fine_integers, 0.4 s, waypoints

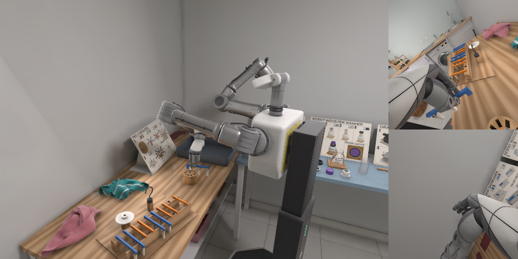R 440 -542 653, 95 -30 8, -24 -88 -42, 104, tips 9 -10 133, 25 112 135, 7 113 135, -11 113 131. L 450 139 182, -3 8 -100, 39 -92 -9, 4, tips 17 -40 134, 26 -60 136, 7 -60 135, -11 -47 60. Base. Camera -325 1138 893, 57 -74 -36, -79 -61 0
43970,-54246,65346,-19341,7451,-22352,10370,876,-1000,13306,2490,11227,13491,653,11269,13534,-1139,11310,13134,44995,13873,18229,-29944,-6044,226,363,1686,-4026,13400,2591,-5995,13560,708,-6024,13502,-1102,-4657,6035,0,0,0

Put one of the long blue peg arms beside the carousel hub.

44025,-54354,65294,-19350,7432,-22346,10370,877,-993,13308,2491,11222,13493,655,11266,13535,-1140,11305,13136,47073,3898,15078,-29443,-8664,318,49,1768,-5224,13019,2422,-5459,13337,655,-5438,13240,-1100,-4597,6046,3,-5,1
